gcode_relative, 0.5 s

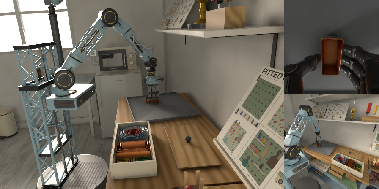R 612 332 59, 0 -4 -100, 31 -95 4, 49, tips 0 -38 176, 30 35 178, 0 35 178, -30 35 178. Camera 789 -1322 604, -15 94 -30, 99 14 -6

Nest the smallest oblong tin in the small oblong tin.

G91 G1 X-2.8 Y-56.0 Z36.2 A0.3 B0.0 C-0.3 S34.3
M100 (thumb) 0.0 0.9 -0.3
M100 (index) 0.0 -1.2 -0.1
M100 (middle) 0.0 -2.2 -0.2
M100 (ring) 0.0 -1.2 -0.1
